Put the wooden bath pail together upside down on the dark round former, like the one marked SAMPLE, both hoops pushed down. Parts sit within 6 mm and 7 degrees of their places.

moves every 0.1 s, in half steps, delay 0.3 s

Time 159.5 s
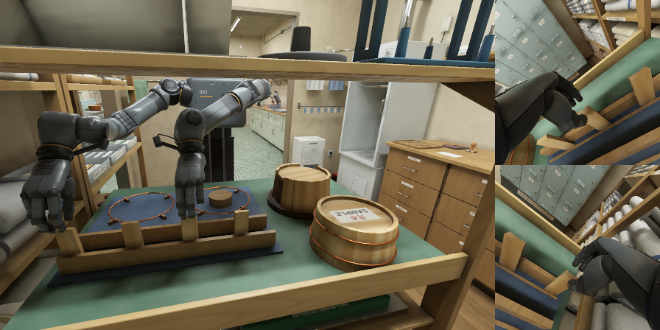C519 R397574355500600497521497402028t517525623i526569625m506569625r487540566e375538468 L463573369501600496479504598028t517475624i526431625m506431624r487460567e498508476

R501512502t500504500i499494500m500494500 L500512500t500496500i500505500m500504500e495516505
Ri499494500m500494500 Lt500496500i500505500m500504500e499510504
R500498500t500504500i499494499m500494499 Lt500496500i500505500m500504500
Rt500504500i499494499m500494499 Lt500496500i499505500m500504500
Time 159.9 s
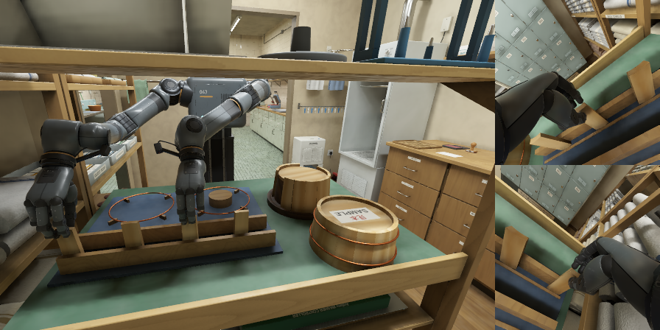C519 R397578356500600497521497402018t517529623i525563625m506563625r487540566e375539469 L463577370501600496479504598019t517471624i525436625m506435624r487460567e498511476

Rt500499500i499494500m500494500 Lt500496500i499505500m500504500
Rt500503499i500499499m500499499 Lt500500499i500501500m500504501
Rt501510497i500497498m500497498r500500498 Lt500498499i500502499m500500499
R500498500t502518494i500496497m500496496r500500497 L500498500t501492497i500505498m500502498r500500499
